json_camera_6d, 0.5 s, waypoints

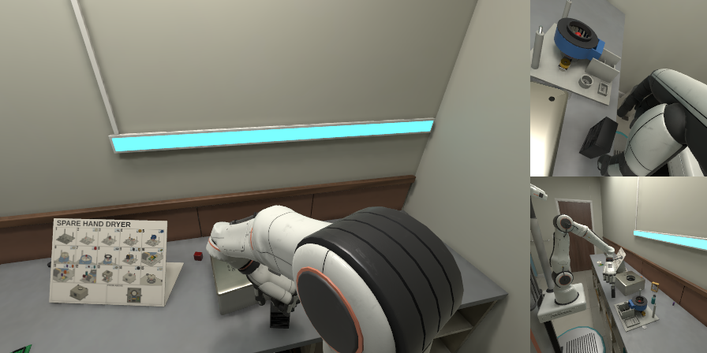R 40 382 677, 0 89 46, 100 3 -6, 49, tips 21 18 177, 21 115 178, 9 62 106, -14 57 94, -30 55 85. Base. Camera 776, 0 -88 -47
{"arm": {"position": [0.040, 0.382, 0.677], "rotation": [0.064, -0.462, 0.885, 0.998, 0.029, -0.057], "gripper": 0.049, "thumb": [0.021, 0.018, 0.177], "index": [0.021, 0.115, 0.178], "middle": [0.009, 0.062, 0.106], "ring": [-0.014, 0.057, 0.094], "little": [-0.030, 0.055, 0.085]}, "base": [0.000, 0.000, 0.000]}

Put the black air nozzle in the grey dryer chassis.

{"arm": {"position": [0.049, 0.405, 0.691], "rotation": [0.064, -0.462, 0.884, 0.998, 0.028, -0.057], "gripper": 0.049, "thumb": [0.021, 0.018, 0.177], "index": [0.022, 0.115, 0.178], "middle": [0.009, 0.062, 0.106], "ring": [-0.015, 0.057, 0.094], "little": [-0.030, 0.055, 0.085]}, "base": [0.000, 0.000, 0.000]}
